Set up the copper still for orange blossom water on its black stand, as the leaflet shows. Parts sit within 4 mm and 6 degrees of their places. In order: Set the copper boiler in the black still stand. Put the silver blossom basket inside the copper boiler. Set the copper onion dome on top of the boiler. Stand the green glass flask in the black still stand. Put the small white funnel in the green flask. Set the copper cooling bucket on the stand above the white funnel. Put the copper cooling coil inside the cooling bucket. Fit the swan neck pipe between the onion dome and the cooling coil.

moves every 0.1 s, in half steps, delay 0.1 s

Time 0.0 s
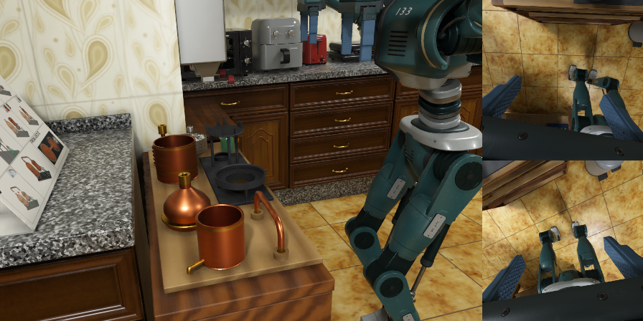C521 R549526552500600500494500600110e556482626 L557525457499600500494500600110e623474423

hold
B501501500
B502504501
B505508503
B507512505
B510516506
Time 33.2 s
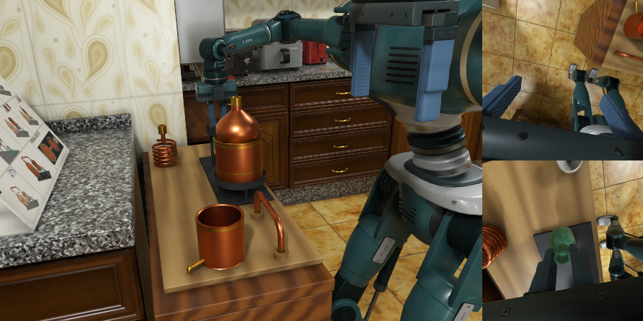C521 R482581526501600500597499524020e536516577 L538525355500600500475500597110e610474334

R507514470
R505516476
R503520490
R502522497
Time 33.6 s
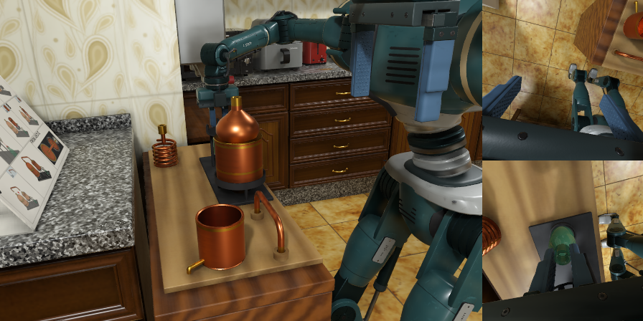C521 R483585522501600500597499524020e533516576 L538525355500600500475500597110e610474334

R500522500
R500518500
hold
hold
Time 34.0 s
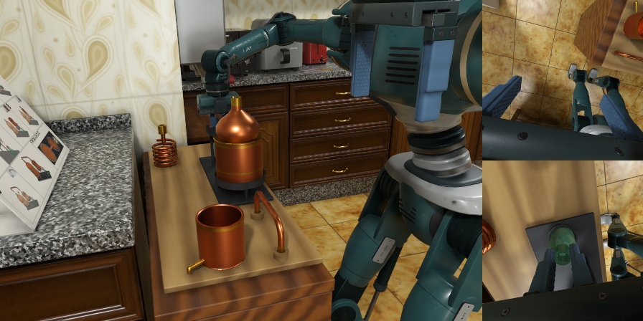C521 R483588522500600500597499525020e533517575 L538525355500600500475500597110e610474334

R500502500500500500514
R500500500
hold
hold
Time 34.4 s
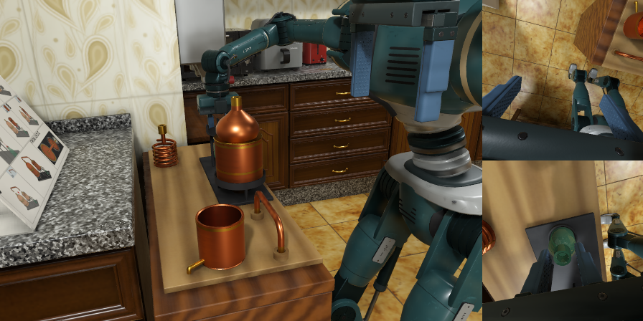C521 R483588522501600500597499525034e533517575 L538525355500600500475500597110e610474334

hold
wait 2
R500476500500500500524
R501458506
R501466536
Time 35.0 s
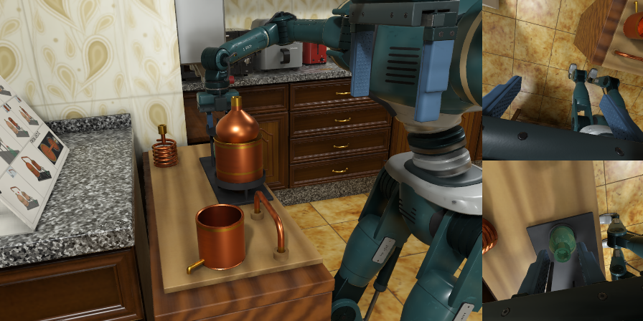C521 R483582523500600500597500525052e534516576 L538525355500600500475500597110e610474334

R502492571
R503514597
R503528607
R503532607
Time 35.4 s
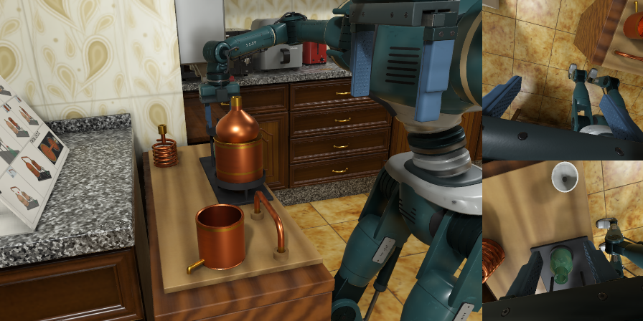C521 R483585540501600500597499525058e545518581 L538525355500600500475500597110e610474334

R504530600
R503522577
R503516554
R500508527
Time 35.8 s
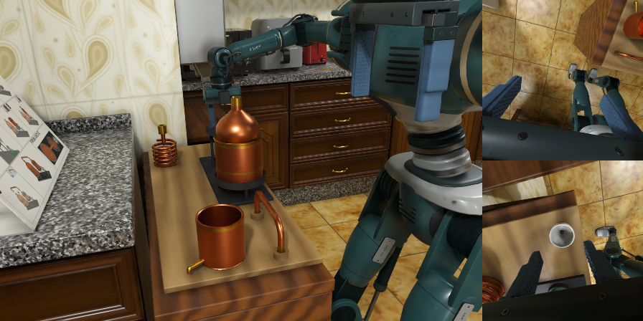C521 R484590557500600500597499525058e552519584 L538524355500600500475500597110e610474334

R500504510500500500500
hold
hold
R500516500
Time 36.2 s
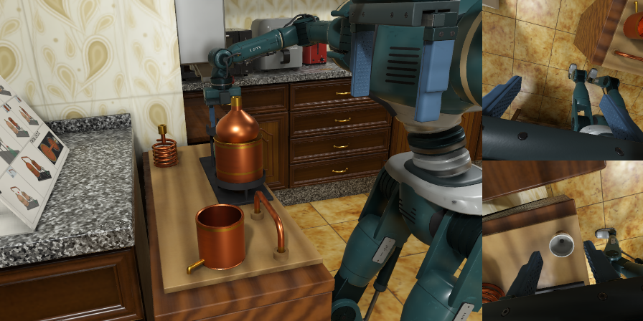C521 R484590558501600500597499525058e552519584 L538525355500600500475500597110e610474334

R500534500
R500540500
R498534499
R498518499
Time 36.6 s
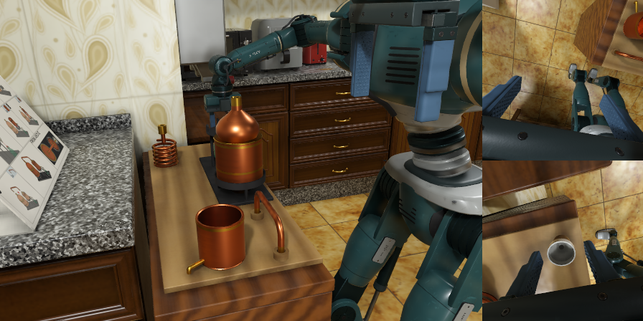C521 R484598558501600500597499525058e550519583 L538525355500600500475500597110e610474334

R500506500
hold
hold
R501500498500500500474
hold
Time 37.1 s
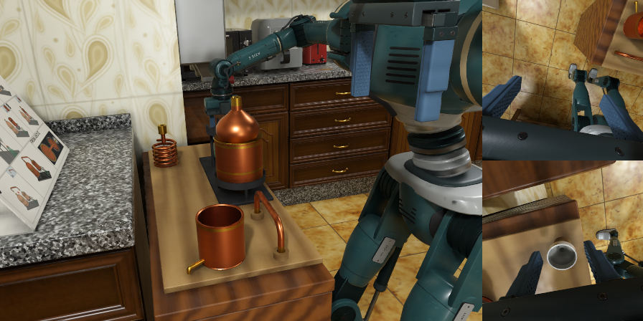C521 R484598558501600500597499525052e550519583 L538525355500600500475500597110e610474334

R500500500
hold
hold
hold
R500488500500500500495
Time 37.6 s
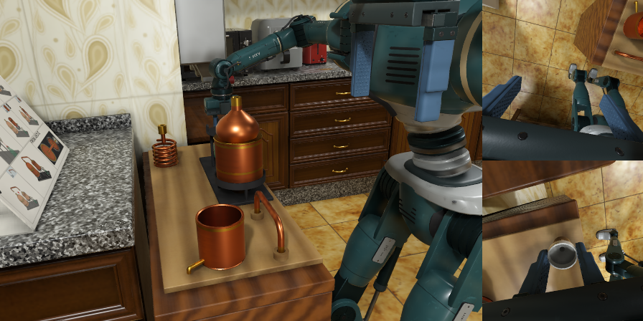C521 R484598558501600500597499525037e550519583 L538525355500600500475500597110e610474334

R500468500
R499450484
R498442456
R494440431
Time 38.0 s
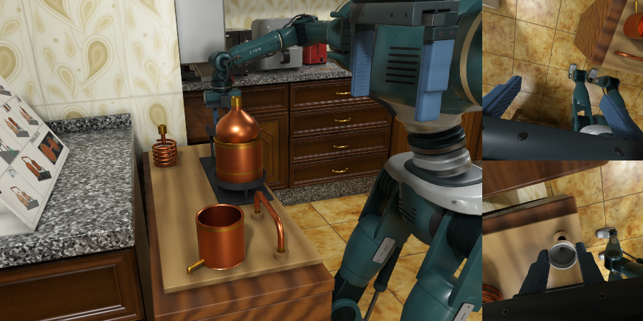C521 R484589554500600500597500525037e551519583 L538524355500600500475500597110e610474334

R491442414
R492446410
R494450411e450484480 Le500500500
R493458425
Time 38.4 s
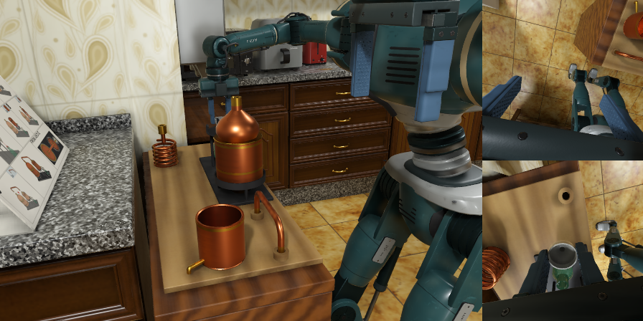C521 R482576534500600501597500525037e542517580 L538525355500600500475500597110e610474334

R493468445
R498482466
hold
hold
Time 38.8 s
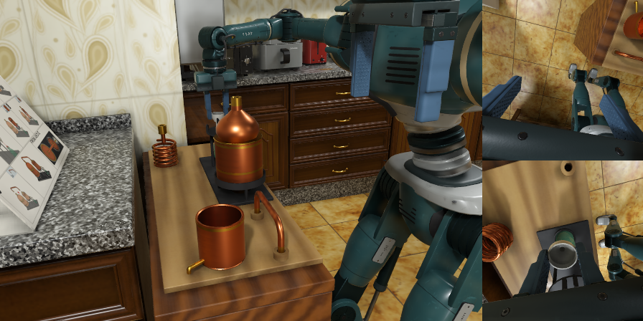C521 R481573528500600500597499525037e537515578 L538525355500600500475500597110e610474334

hold
hold
R503506485
R506510472
R507516470
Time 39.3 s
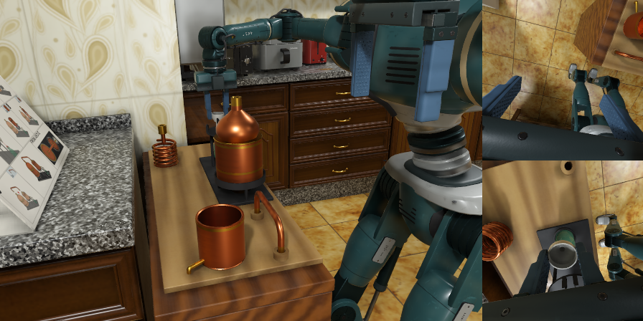C521 R482574526500600500597499525037e536515577 L538524355500600500475500597110e610474334

R505518476
R503522485
R502524494
R501526498
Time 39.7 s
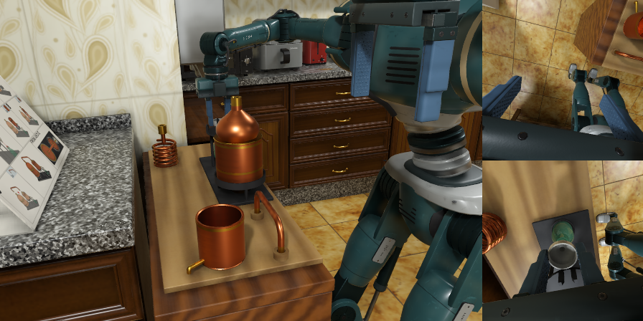C521 R483578522501600500597499525037e534516576 L538525355500600500475500597110e610474334

R500522500
R500514500
hold
hold
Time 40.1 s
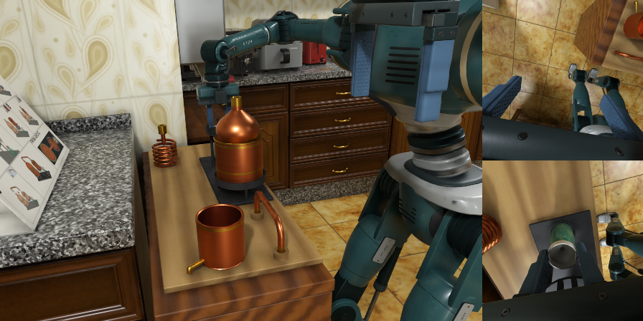C521 R483582522501600500597499525037e534516576 L538525355500600500475500597110e610474334

R500500500500498500513
hold
R498500499500500500500
hold
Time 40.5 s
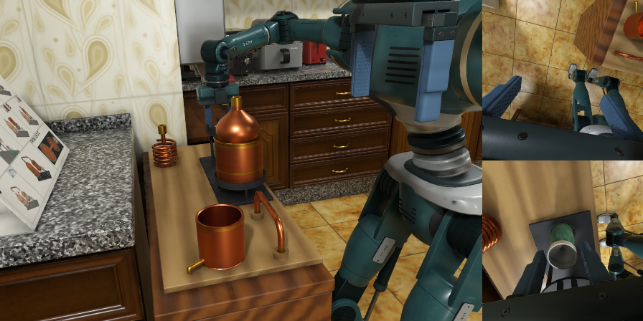C521 R483582522501600500597499525050e534516576 L538525355500600500475500597110e610474334

hold
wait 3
R500476500500500500540
R500452500500500500540
R500426500500496500540
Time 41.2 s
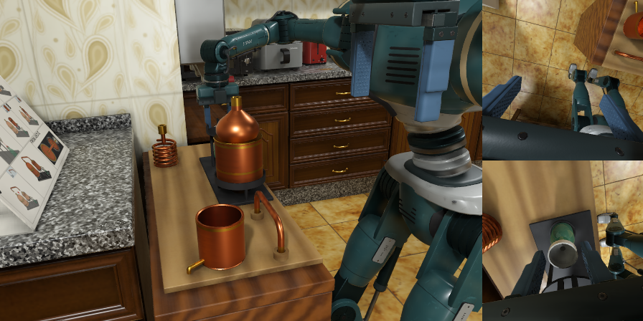C521 R482578522500600500597500525058e534515576 L538525355500600500475500597110e610474334

R496414492500494500540
R475422469500492500537e468472479
R451446442500490500500e436464453
R435474423500490500500
